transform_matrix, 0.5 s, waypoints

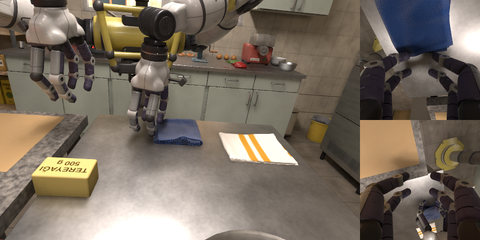R 659 -280 154, -12 7 -99, -90 41 14, 63, tips 29 -44 235, 29 44 235, -29 44 235, -29 -44 234. L 679 -32 33, -8 -3 -100, 89 -45 -6, 65, tips 29 48 232, 29 -43 232, -29 -41 232, -29 41 232. Camera 1391 -133 388, -87 27 -42, 26 96 9
right matrix: -0.420 -0.900 -0.115 0.659 -0.907 0.414 0.074 -0.280 -0.019 0.136 -0.991 0.154; gripper: 0.063; thumb: 0.029 -0.044 0.235; index: 0.029 0.044 0.235; middle: -0.029 0.044 0.235; ring: -0.029 -0.044 0.234
left matrix: 0.442 0.893 -0.081 0.679 0.894 -0.446 -0.035 -0.032 -0.067 -0.057 -0.996 0.033; gripper: 0.065; thumb: 0.029 0.048 0.232; index: 0.029 -0.043 0.232; middle: -0.029 -0.041 0.232; ring: -0.029 0.041 0.232

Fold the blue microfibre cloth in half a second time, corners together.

right matrix: -0.419 -0.900 -0.115 0.659 -0.908 0.413 0.074 -0.280 -0.019 0.136 -0.991 0.154; ring: -0.029 -0.044 0.235
left matrix: 0.443 0.893 -0.080 0.679 0.894 -0.446 -0.036 -0.032 -0.068 -0.055 -0.996 0.040; gripper: 0.061; thumb: 0.029 0.044 0.234; index: 0.029 -0.042 0.234; middle: -0.029 -0.039 0.233; ring: -0.029 0.039 0.233
